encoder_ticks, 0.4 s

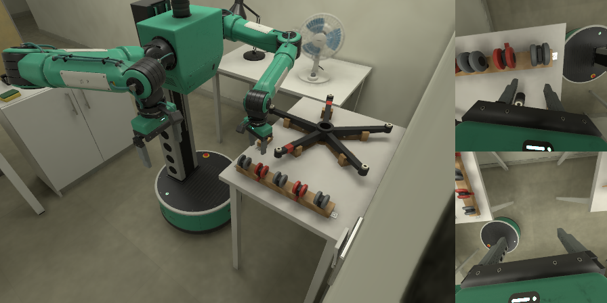R joints 15 109 -7 108 110 -93 15, 423 -557 344, 0 0 -100, 0 -100 0, 110. L joints 89 -9 -99 76 -91 84 154, 521 -187 124, 2 5 -100, -93 37 0, 56. Torso joints 623. Base. Camera 884 -923 820, -43 62 -66, 84 54 -4
2217,3284,1974,3273,3298,992,2215,110,3055,1947,924,2915,1014,3000,3796,56,623,0,0,2048

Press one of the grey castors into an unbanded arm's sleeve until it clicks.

2216,3285,1975,3273,3298,992,2215,110,3049,1889,924,2880,1017,3009,3970,56,623,0,0,2048
